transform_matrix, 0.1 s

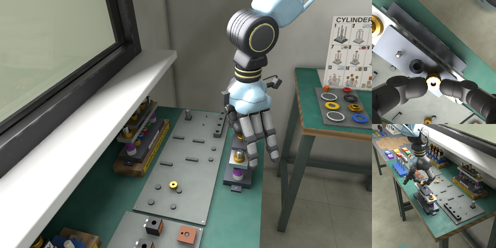R 717 -12 120, 0 1 -100, -73 69 0, 14, tips 0 -21 158, 30 101 174, 0 17 161, -30 97 175. Camera 611 511 561, 37 -71 -60, -90 -42 -7
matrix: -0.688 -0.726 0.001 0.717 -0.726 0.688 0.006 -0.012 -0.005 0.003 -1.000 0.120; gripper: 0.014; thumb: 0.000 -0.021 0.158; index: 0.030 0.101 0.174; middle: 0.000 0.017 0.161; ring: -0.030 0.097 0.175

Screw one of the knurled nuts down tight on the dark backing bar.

matrix: -0.926 -0.376 0.000 0.718 -0.376 0.926 0.000 -0.011 -0.001 0.000 -1.000 0.119; gripper: 0.000; thumb: 0.000 -0.012 0.154; index: 0.030 0.107 0.170; middle: 0.000 0.003 0.153; ring: -0.030 0.095 0.176
